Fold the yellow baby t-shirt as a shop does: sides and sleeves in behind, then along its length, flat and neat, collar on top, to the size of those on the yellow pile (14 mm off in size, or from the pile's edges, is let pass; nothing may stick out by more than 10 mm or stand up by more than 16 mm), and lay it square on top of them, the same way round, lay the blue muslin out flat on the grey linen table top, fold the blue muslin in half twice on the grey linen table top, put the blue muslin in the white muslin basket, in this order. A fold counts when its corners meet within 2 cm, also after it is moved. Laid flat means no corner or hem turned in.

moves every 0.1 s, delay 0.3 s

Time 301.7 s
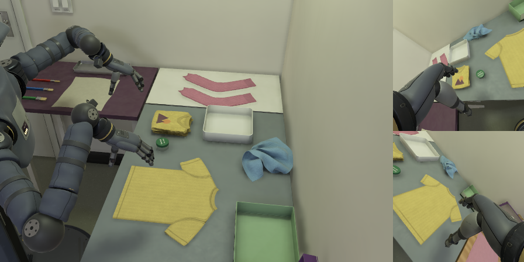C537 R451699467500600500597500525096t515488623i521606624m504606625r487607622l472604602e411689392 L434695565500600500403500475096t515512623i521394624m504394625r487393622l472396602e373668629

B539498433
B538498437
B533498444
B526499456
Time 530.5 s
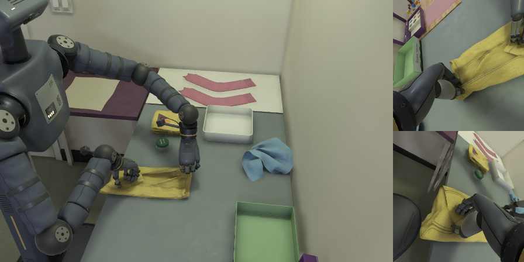C537 R432757505497600493541508591032t515523624i521570625m504570625r488571622l473573610e406715409 L490751516500598522498478598000t515463626i520447626m504449627r488453622l472451609e445691591

L500504495501503500500
L500505496501503500500
L500506497
L500506496500502500500
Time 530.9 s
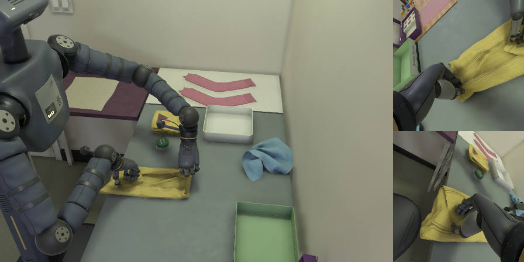C537 R432757505497600493541508591032t515523624i521570625m504570625r488571622l473573610e406715409 L490752514501597525503475597000t515463626i520447626m504449627r488453622l472451609e446691588

L500506496500503500500
L500506498
L500504499500501500500
hold
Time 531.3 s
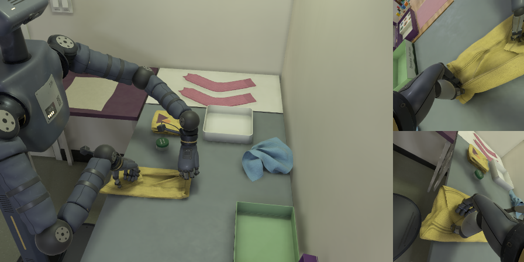C537 R432757505497600493541508591032t515523624i521570625m504570625r488571622l473573610e406715409 L490754512502597526507474596000t515463626i520447626m504449627r488453622l472451609e447692585

hold
hold
L500501500497500500500t501479492i500509496m500506496r500498500l500498500
L501501500495500500500t500492496i501498499m500497498r499492500l499492501
L500501501495500500500t500507498i501486500m500488500r499482500l499480501
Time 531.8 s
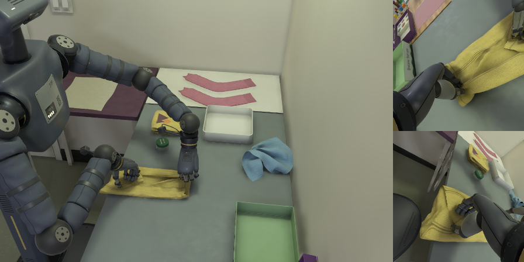C537 R432757505497600493541508591032t515523624i521570625m504570625r488571622l473573610e406715409 L490756511502597526509474596000t515463626i520447626m504449627r488453622l472451609e447693584

L500501500495500501500t500513499i501486500m501485499r500478502l500481500
L500501500494500501500t499516500i500487499m501486499r501486500l501486499
L500501500494500500500t499509500i500495499m500492499l501495499
Rm501501500 L500501500495500500500t500502500m500497500
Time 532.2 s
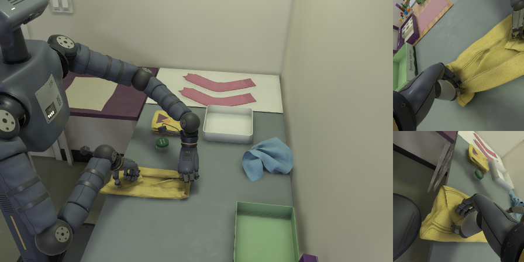C537 R432757505497600493541508591032t515523624i521570625m504570625r488571622l473573610e406715409 L490756511502598520509480598002t516461624i521443626m504445626r487445622l471442610e446694586

L500501500495500501500
L500501500495500501500
R501502499 L500501500495500500500
Rm500501501 L500501500497500500500
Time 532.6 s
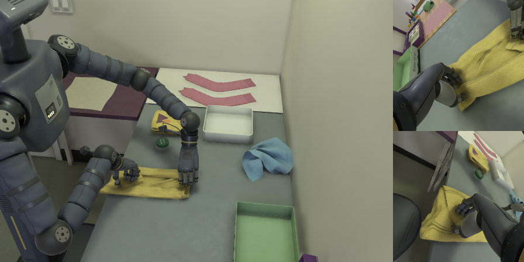C537 R432757505497600493541508591032t515523624i521570625m504570625r488571622l473573610e406715409 L490757511501599512509488599029t515475624i521431625m504431625r488431622l472429609e444696587

Rm499501501 L500500500
hold
hold
hold
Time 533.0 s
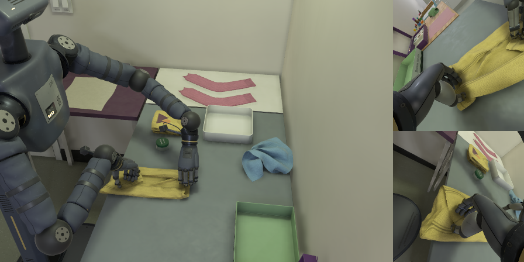C537 R432757505497600493541508591032t515523624i521570625m505571625r488571622l473573610e406715409 L490757510501600505509495599028t515475624i521431625m504431625r488431622l472429609e442697589

L500496500499499500500
L501492500498498500500
L501488500496496501500
L502486501496494501500e499495509
L503487502498491500500e499494510
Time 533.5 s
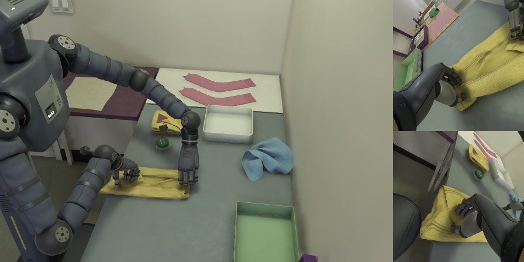C537 R432757505497600493541508591032t515523624i521571625m504570625r488571622l473573610e406715409 L490756510501600505508495600028t515475624i521431625m504431625r488431622l472429609e442697589

Ri500501501 L505489502499488500500e498495510
L506491504499487500500
L507492507500486500500
Ri500501500 L508493509500485500500
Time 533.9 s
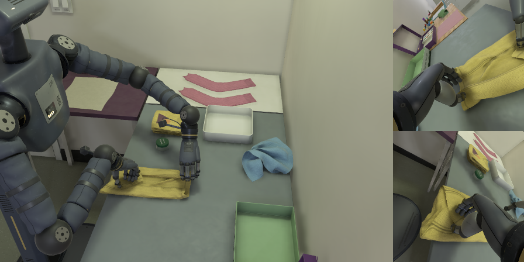C537 R432757505497600493541508591032t515523624i521571625m504570625r488571622l473573610e406715409 L491751510500600500499500600028t515475624i521431625m504431625r488431622l472429609e441695593

L508494509500485500500
L509495510500486500500
L509496510500486500500
L509497509500486500500
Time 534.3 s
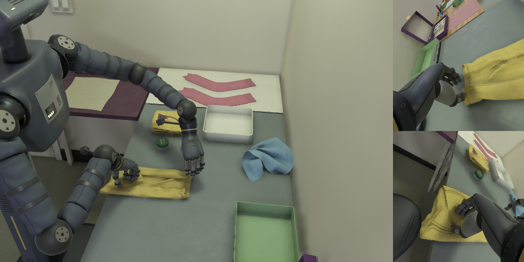C537 R432757505497600493541508591032t515523624i521570626m504570625r488571622l473573610e406715409 L494747513500600500478500597028t515475624i521431625m504431625r488431622l472429609e440694597

L508498508500486500500
L508498507500485500500
L508498507500485500500
L509499507500486500500
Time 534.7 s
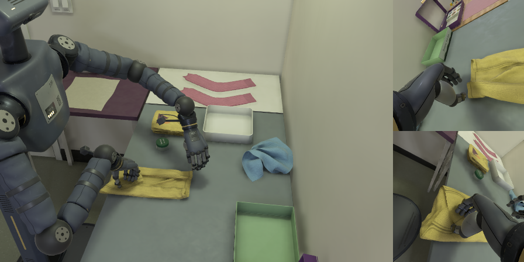C537 R432757505497600493541508591032t515523624i521570626m504570625r488571622l473573610e406715409 L498745517500600500457500590028t515475624i521431625m504431625r488431622l472429609e438693601

L508499506500486500500
Ri501501500 L507499505500486500500
L507499505501487500500
L506500505501489500500
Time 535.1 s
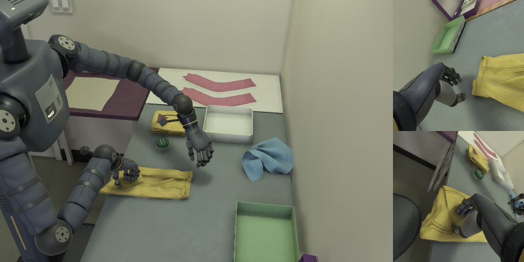C537 R432757505497600493541508591032t515523624i521570626m504570625r488571622l473573610e406715409 L501744521500600499438500578028t515475624i521431625m504431625r488431622l472429609e437693602

L506500504500491500500
L504500503500494500500
Ri500501500 L502500501500496500500
Rm500501500 L501500500
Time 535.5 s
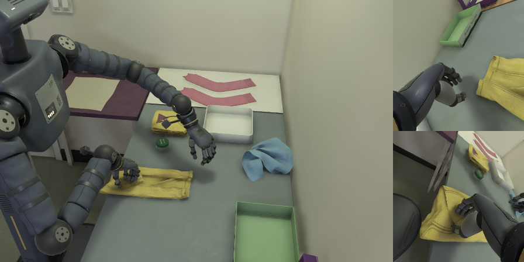C537 R432757505497600493541508591032t515523624i521570625m504570625r488571622l473573610e406715409 L504744523500600500423500564028t515475624i521431625m504431625r488431622l472429609e436694602

hold
hold
R501497500t500503500i500498500m500497500r500497500l500497500
R501492499500502499500t500507499i500497500m500499500r500495500l500495500
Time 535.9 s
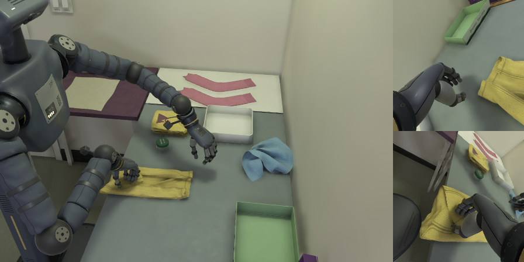C537 R432757505497600493541508591032t515523624i521570625m504570625r488571622l473573610e406715409 L505744524500600499419500559028t515475624i521431625m504431625r488431622l472429609e436695601

R501486499501504499500t501514497i499493499m500497499r500495500l500495500
R501481499502506499500t502520494i499490497m500495498r500496500l500496500
R503481497502510498500t500496501i500500501m500499500r500501500l500501500
R504484494502514498500i500504501
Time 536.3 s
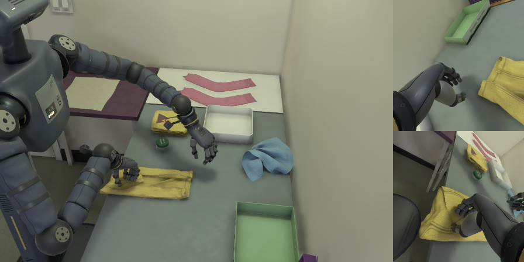C537 R432755505497600493543507590026t515528624i521568625m504569625r488567622l473569610e406715409 L506744524500600500419500559028t515475624i521431625m504431625r488431622l472429609e436695601

R505486492502515499500
R507488490502515499500i500502500
R507491490502515499500
R507493492502515499500
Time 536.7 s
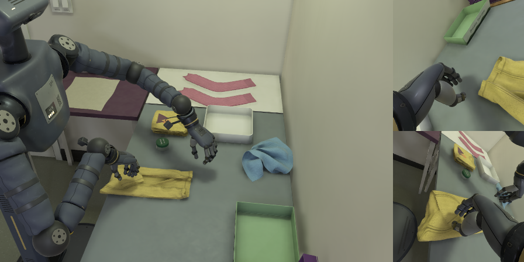C537 R434747503499600497558503582023t515529624i521566625m504567625r488567622l473569610e404716408 L505744524500600500419500559028t515475624i521431625m504431625r488431622l472429609e436695601

R507494493502515499500
R506495493503515500500
R506496494503515500500
R506497494503514500500
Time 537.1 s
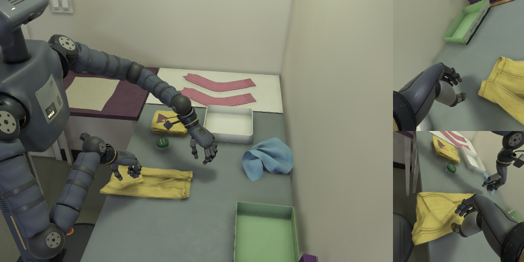C537 R437743499500600501575500566026t515527624i521567625m504567625r488567622l473569610e400718408 L505744524500600500419500559028t515475624i521431625m504431625r488431622l472429609e436695601

R505498495503513500500
R504499495502511500500
R503499497502508500500
R502499498501505500500
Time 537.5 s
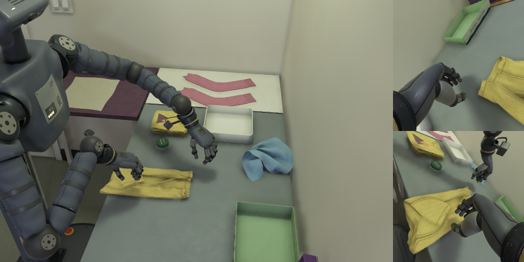C537 R440741497500600506588497548026t515527624i521567625m504567625r488568622l473569610e396720409 L505744524500600500419500559028t515475624i521431625m504431625r488431622l472429609e436695601

hold
R500500500500501500500
hold
hold
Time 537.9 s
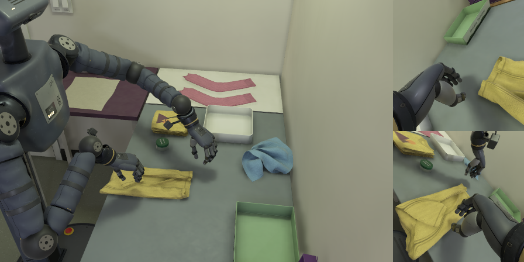C537 R441741496500600508593497538026t515527624i521567625m504567625r488568622l473569610e394722410 L505744524500600500419500559028t515475624i521431625m504431625r488431622l472429609e436695601

B496500500
B484500500
B468500500
B456500500
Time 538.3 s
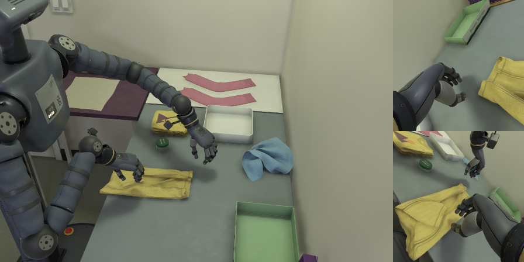C537 R441741496500600508593497537026t515527624i521567625m504567625r488568622l473569610e394722410 L505744524500600500419500559028t515475624i521431625m504431625r488431622l472429609e436695601

B451500500
B453500500
B462500500
R504502500500500500500 B476500500
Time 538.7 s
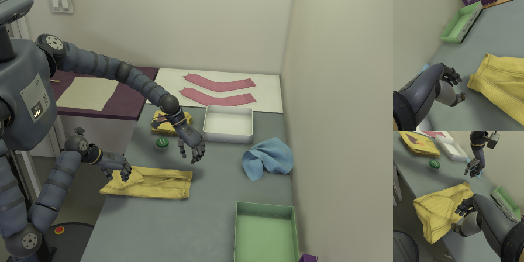C537 R426741497500600508593497537026t515527624i521567625m504568625r488568622l473569610e382722412 L491744525500600500419500559028t515475624i521431625m504431625r488431622l472429609e424695603

hold
hold
R503501499
hold
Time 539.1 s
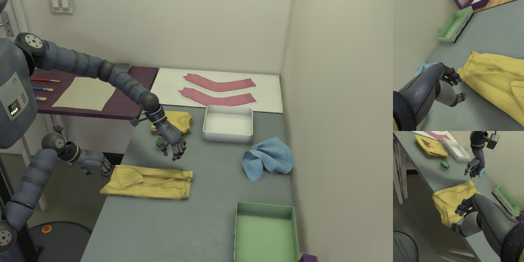C537 R411741499501600508593496537026t515527624i521567625m504568625r488568622l473569610e365722413 L475744527500600499419501559028t515475624i521431625m504431625r488431622l472429609e407695605

hold
hold
hold
hold
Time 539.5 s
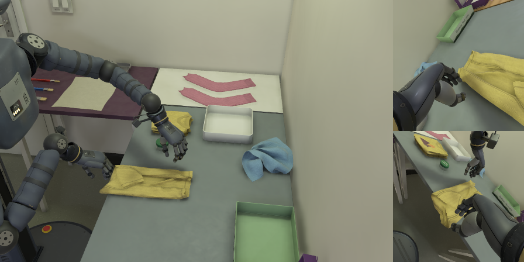C537 R412741499501600508593496537026t515527624i521567625m504568625r488568622l473569610e365722413 L477744527500600500419500559028t515475624i521431625m504431625r488431622l472429609e407695604

R505500499 L501500500t500499500i500499500r500501500l500501500
R510500499 L501499500t500494499i500501500m500502499
R516500498501500501500 L503500500t500499500m500501500
R522500498 L504500499499499501500t500495499i500502500m500502500
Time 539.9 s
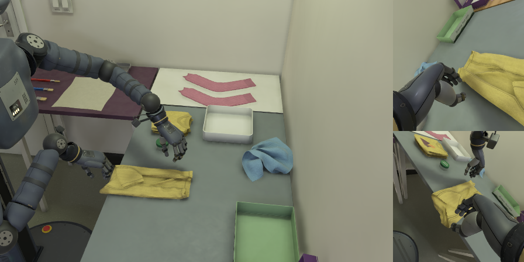C537 R412741499501600508593496537026t515527624i521567625m504568625r488568622l473569610e365722413 L477744527500600500419500559028t515475624i521431625m504431625r488431622l472429609e407695604

R529500497 L505500498t501490497i500505499m500503499
R534500496501501501500 L506500498499499501500t500502500i500500501m499500500
R538500495501501502500 L508500498498499502500m500499500
R542501495501500502500 L509499497t499508502i500498501
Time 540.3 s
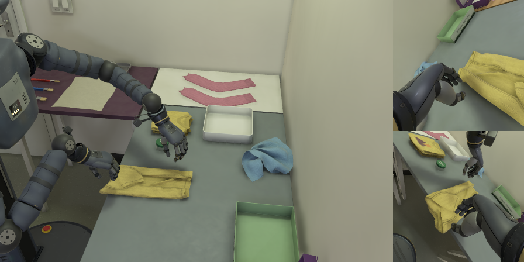C537 R421741498500600509593497537026t515527624i521567625m504568625r488568622l473569610e368721413 L478744527499600499419500558022t515470624i521433625m504433625r488432622l472430609e408695604

R544501495502500501500 L509500497499499501500
R544501495502501501500e521489504 L509501497498499502500
R542501494501501501500 L510500496
R541501495501501501500 L510499496499499501500
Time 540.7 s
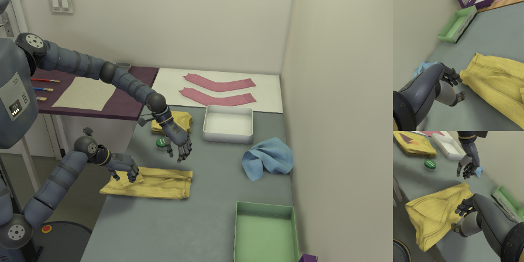C537 R438742496497599510593499536026t515527624i521567625m504568625r488568622l473569610e376718415 L481744525497600497418499558025t515473624i521433626m504433625r488432622l472430609e409695601

R541501496501501501500 L510500496498499502500
R541502495501501501500 L511501495498499502500
R542503496501501502500 L513501494498498503500
R543503497501500502500 L513502492498498503500
